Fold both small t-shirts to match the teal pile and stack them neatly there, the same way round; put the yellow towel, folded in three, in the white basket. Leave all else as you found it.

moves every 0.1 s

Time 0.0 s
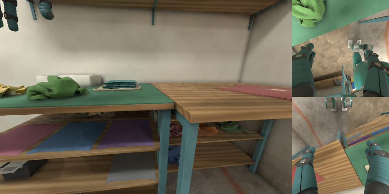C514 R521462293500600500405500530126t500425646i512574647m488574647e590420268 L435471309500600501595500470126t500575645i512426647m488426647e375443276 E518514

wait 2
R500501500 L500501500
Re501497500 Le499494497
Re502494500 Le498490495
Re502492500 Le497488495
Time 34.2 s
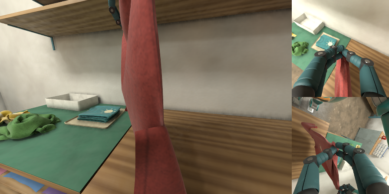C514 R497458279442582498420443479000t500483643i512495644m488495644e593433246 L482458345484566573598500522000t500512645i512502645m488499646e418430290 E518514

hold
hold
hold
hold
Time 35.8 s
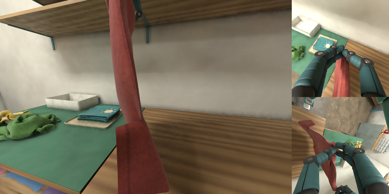C514 R487458286442581504419443487000t500483643i512495644m488495644e586431249 L484458351491567574599500512000t500512645i512502645m488499646e417431291 E518514

R469500520502511501500e474488506 L505501520500511500500
R472500519502512501500e476489504 L505500520500512499500
R476502518502513501500e479491503 L505501519500512499500
R481500514502513501500e483489499 L504500515500512500500
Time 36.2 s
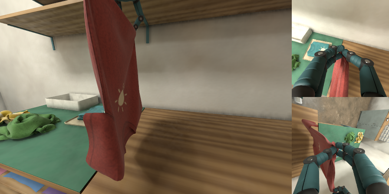C514 R475458294443581517418442500000t500483643i512495644m488495644e575426251 L486458359504567574600500495000t500512645i512502645m488499646e415434291 E518514

R486501511502512501500e487489497 L504502512500512500500
R489501508502512502500 L504501510500512500500
R493502505502512501500 L503501507500512499500
R498503502501509500500 L504503503500510499500
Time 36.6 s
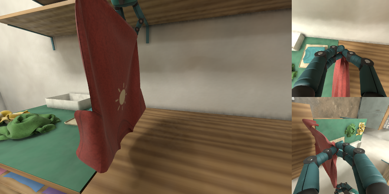C514 R471459297446579528420441513000t500483643i512495644m488495644e571422250 L488459363517567572597500478000t500512645i512502645m488499646e412437292 E517514

R503505500501506500500 L506505500499507499500
R511511497500503500500 L512511497498504498500
R519517495499501499500 L518517496498502497500
R523521494 L523521494498501498500
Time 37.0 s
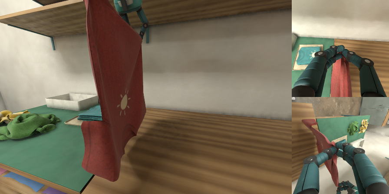C514 R477464296448580530420442516000t500483643i512495644m488494644e574422248 L494464362523568570596496472000t500512645i512502645m488500646e412439293 E518514

R524521493499500498500e521504494 L524522494497501498500
R523521493e519504494 L522521494
R521519494498500498500e518506495 L520520494498501498500
R520518495e517508496 L520518494
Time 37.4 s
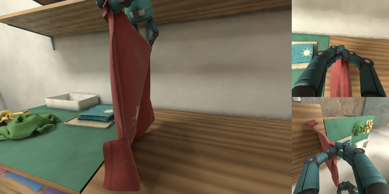C514 R486473293450582529419444517000t500483643i512495644m488494644e583424246 L503473359525570567596493471000t500512645i512502645m488500646e417442296 E518514

R519518495498499499500e516508496 L519518495499501499500
R519519495497499499500 L520519495498501499500
R520518495497500498500 L519518495
R519518494498500498500 L519518495499500499500
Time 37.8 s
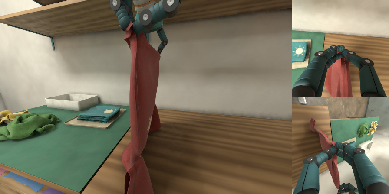C514 R495481291451583526418446519000t500483643i512495644m488494644e590428244 L512481357527571565595491471000t500512645i512502645m488500646e423445298 E518514

R519518494498500499500 L519519495499501499500
R519518494498499499500 L519519495499501498500
R519518495498499499500 L519518495
R519518495498500498500 L519518495499500499500
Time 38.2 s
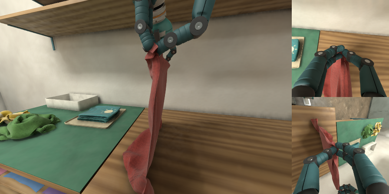C514 R503489288452585523417448519000t500483643i512495644m488494644e597432242 L520489354529571564595489470000t500512645i512502645m488500646e429448301 E518514

R519519494498500498500e513506493 L519518495498501499500
R519518494498500499500e513506492 L518518494e515505503
R519518495498500499500e513508493 L518518494499501499500
R519518494498499499500e513509493 L519517495
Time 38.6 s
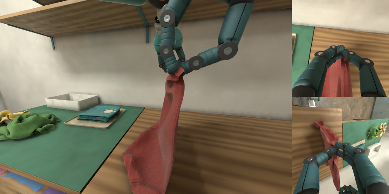C514 R511497286454586521416450520000t500483643i512495644m488494644e602435239 L528497352530572562594487469000t500512645i512502645m488500646e436451302 E518514

R519518494498500499500 L519519495498500499500
R519518494498500498500 L519519494
R519518495498500498500 L519518494499501498500
R518518495498499499500 L519518495499501498500
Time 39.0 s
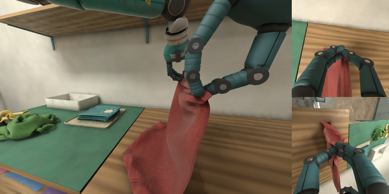C514 R519504284456588518415452521000t500483643i512495644m488494644e608439236 L536505350532573560594484469000t500512645i512502645m488500646e443455303 E518514

R518519494498499499500 L519519495499501499500
R519519494498500499500 L518519494499501499500
R519518494498500498500 L518519494499501499500
R519518495498500498500 L519518495499500499500
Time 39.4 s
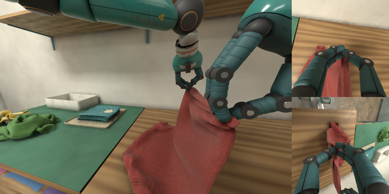C514 R528513281457589515414455522000t500483643i512495644m488494644e613444233 L545513347534574559593483468000t500512645i512502645m488500646e450460304 E518514

R518518494498500499500e508507491 L519519494498500499500
R518519494498500499500e508506491 L518519494499501499500
R518518494498499499500 L518517495499501498500
R517517495498499499500 L516517495
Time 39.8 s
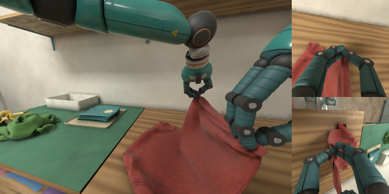C514 R535521279458590512413456523000t500483643i512495644m488494644e617448229 L553521345536574557593480468000t500513645i512502645m488500646e457466303 E518514

R514513496499500499500 L514513496
R510510497499500499500 L510510497
R507507497499500499500 L507508497499501499500
R504504499
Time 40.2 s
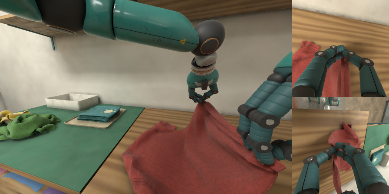C514 R540525277459591511412458523000t500483643i512495644m488494644e619450226 L557525343537574556592479467000t500513645i512502645m488500646e461469302 E518514

L501501500500500500500
hold
hold
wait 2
R499499500
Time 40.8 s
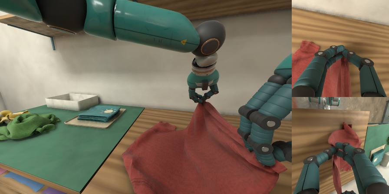C514 R540525278459591511412458523000t500483643i512495644m488494644e619450226 L557525343536574556592480468000t500513645i512502645m488500646e462469302 E518514

R500499500 L500499500
R500499500
hold
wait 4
R499500500 L498500501 B500499499
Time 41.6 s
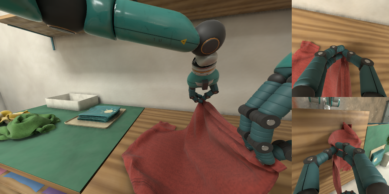C514 R540525278459591511412458523000t500483643i512495644m488494644e619450226 L557525343536574556592480468000t500513645i512502645m488500646e462469302 E518514

R496500501500499500500 L495500502500499500500 B500498497
R493500502 L491500503 B501497494
R490500503500498500500 L487501504500498500500 B501495492
R488500504500498500500 L482501505 B502493489
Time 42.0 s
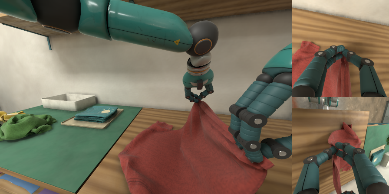C514 R536525279459591510412458521000t500483643i512495644m488494644e617450229 L552525345535574557593479469000t500513645i512502645m488500646e458469302 E518514

R485500505500498500500 L479500506500497500500 B502492487
R483500505500497500500 L476499506500497500500 B502491485
R480500505500496500500e486498518 L472500507500497500500 B502490483
R478500505500496500500e485497519 L469500507500496500500 B503489481
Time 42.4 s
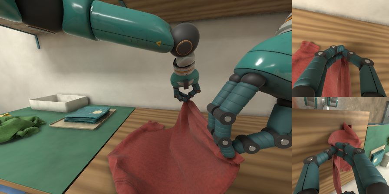C514 R528525281459591508411458517000t500483643i512495644m488494644e612450237 L541525348533574559594479473000t500513645i512502645m488500646e448468304 E518514

R476499506500496500500e483499520 L467500507499495500500 B503488480
R475501506500496500500e482501520 L465502507499496501500 B503487479
R474499506500496501500e481500519 L463499507500496500500 B503486478
R472500505500496501500 L462500506500495500500 B503485477
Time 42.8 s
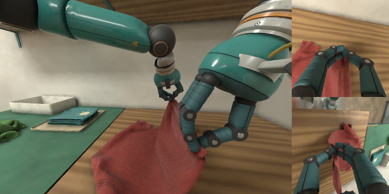C514 R517525283458591505410458512000t500483643i512495644m488494644e604450245 L525525351529574560596479480000t500513645i512502645m488500646e436467304 E518514

R472500505500496500500 L461501506500495500500 B503485476
R472500505501495500500 L461499505500495500500e469493496 B503486476
R472500504500495500500 L461500504500495500500 B503486476
R471500503500496500500 L461500503500495500500 B503486477
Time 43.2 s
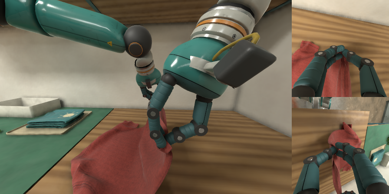C514 R505525285458591502409458505000t500483643i512495644m488494644e595451253 L509525353525574562597479487000t500513645i512502645m488500646e422465303 E518514

R473500502500496500500 L462501502500496501500 B503486477
R474500502500496500500 L464500502500496500500 B503487478
R476500502500496500500e479500512 L466500502500496500500 B503487479
R477500501500496500500e480499510 L468500501499496500500 B503488481
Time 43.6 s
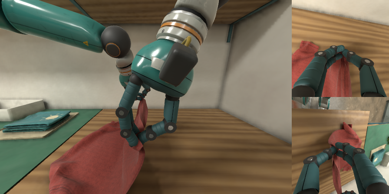C514 R494525286458591500409458500000t500483643i512495644m488494644e585452259 L493525354521574564598479493000t500513645i512502645m488500646e410464299 E517514

R479500500500496500500 L471500500499496500500 B502489483
R482500500500497500500 L475499500500497500500 B502491485
R484500500500498500500 L478500500500498500500 B502492487
R486499501501498500500 L481500500500498500500 B502493489
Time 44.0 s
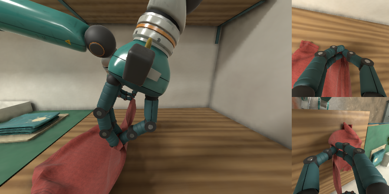C514 R486525286458591498409458496000t500483643i512495644m488494644e579453262 L482525354518574564598479497000t500513645i512502645m488500646e402463296 E517514

R489500501 L486500500500498500500 B501495491
R493500500500499500500 L491500500 B501497493
R496500499 L494500499 B501498496
R498500500
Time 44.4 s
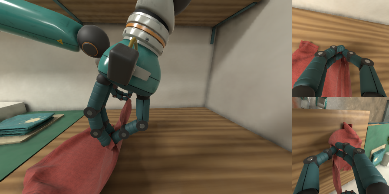C514 R484525286458591498409458494000t500483643i512495644m488494644e576453263 L479525354517574565598479498000t500512645i512502645m488500646e399463294 E517514

hold
R500500500
hold
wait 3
R502503500 L502503500
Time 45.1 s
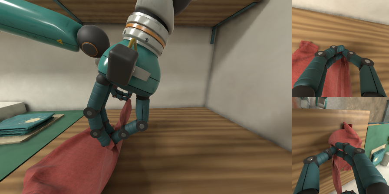C514 R484525286458591498409458494000t500483643i512495644m488494644e576453263 L479525354517574565598479498000t500512645i512502645m488500646e399463294 E518514

R505506500 L505506500499500500500
R509509500 L508510501498500500500
R512512500 L511512501497500500500
R514515500 L514515501497500500500
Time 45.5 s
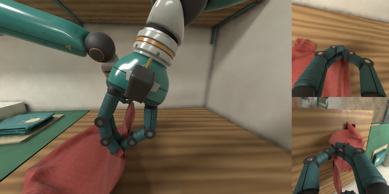C514 R488529286458591498409458494000t500483643i512495644m488494644e579456263 L483530354517576562598479499000t500512645i512502645m488500646e403465296 E518514

R516517500 L516517501497500499500
R517518500 L516518501497500499500
R518518500500499500500 L516518501496500500500
R518518501 L517518501496501500500
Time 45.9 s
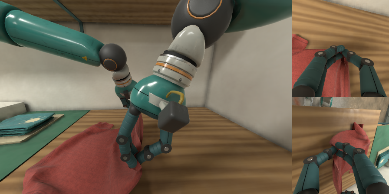C514 R495537286458591497409458494000t500483643i512495644m488494644e585460261 L490538354517580558598479500000t500512645i512502645m488500646e409470300 E518514

R518518500e512508495 L518517501497501500500
R518518500e512507495 L518517500497500499500
R518517500e512509495 L518517500496500499500
R519517500e513510494 L517518501496500500500
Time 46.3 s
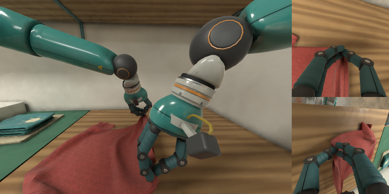C514 R503545286458591497409458494000t500483643i512495644m488494644e590464259 L498545354518583553598478501000t500512645i512502645m488500646e417474302 E518514

R519516501e512509494 L518515502497500500500
R518517501e512510493 L518515501497500500500
R519518500e512511493 L518516501496500500500
R519516500500499501500e513510492 L519515501496500500500
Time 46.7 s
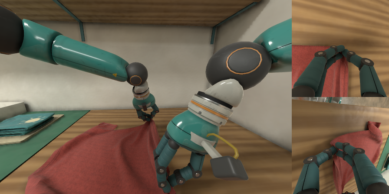C514 R511552286458591497409458494000t500483643i512495644m488494644e595469256 L505552355518585549598478502000t500512645i512502645m488500646e425479304 E518514

R519516500 L519516501496500500500
R519516500500500502500 L519515501496501500500
R520516501 L519514501495501500500
R520516500500500502500 L519514501495500500500
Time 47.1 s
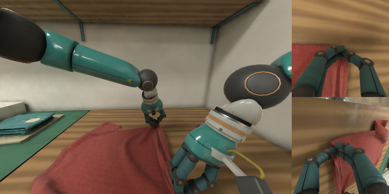C514 R519559287456590497411456493000t500483643i512495644m488494644e601474252 L514558355518589543598479502000t500512645i512502645m488500646e435483304 E518514

R519515500 L519514501496500500500
R517513500499500501500 L518512500496500501500
R515511501499500501500 L515510500497500501500
R511509501500500501500 L512506501498500500500
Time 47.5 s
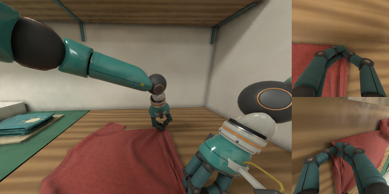C514 R526564287454589496412454493000t500483643i512495644m488494644e606479248 L521563355517591538598480504000t500512645i512502645m488500646e444487304 E518514

R508506500 L508505501498500500500
R505503500
L501501500
hold
hold
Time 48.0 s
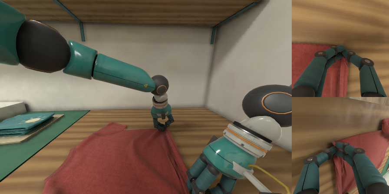C514 R528565287454589497412454493000t500483643i512495644m488494644e607480247 L522564355517591537598480504000t500512645i512502645m488500646e447488303 E518514

R501500500 L501500500m500519489
R502499499t500514494i500495495m500496496 L502500501t500483491i500506495m500510494
Rt500502500i500513501m500514502 Lt500499498i500489500m500492499
Rt500494502i500523502m500522502 Lt500510501i500480502m500481501
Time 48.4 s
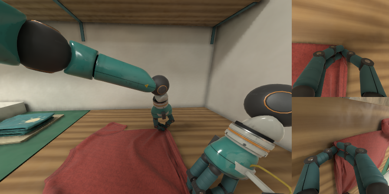C514 R529565286454589497412454493000t500484643i512501644m488501644e607480246 L523565355517591537598480504000t500512644i512498644m488496645e448488303 E518514

R499500500500500501500t500491502i500523502m500523502 Lt500513501i500476502m500478501
Rt500491503i500521502m500521502 Lt500514502i500481502m500480501
Rt500496501i500511501m500512501 Lt500506501i500490501m500491501
Ri500504501m500505501
